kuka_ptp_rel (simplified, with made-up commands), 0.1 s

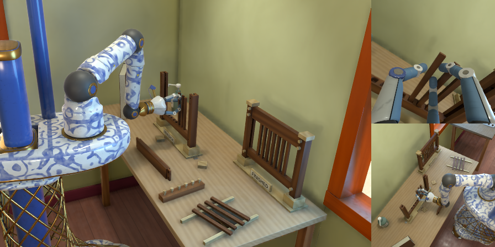R joints -45 68 5 115 31 -93 85, 523 335 913, 96 28 -2, 28 -96 5, 27, tips 0 -22 146, 19 11 146, -18 11 146. Torso joints 592. Base. Camera -12 -1296 1635, 30 85 -44, 95 -32 4

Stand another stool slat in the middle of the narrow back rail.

PTP_REL {A1 -0.19, A2 0.01, A3 0.24, A4 0.79, A5 0.31, A6 -0.82, A7 0.24}
GRIP(27.9)
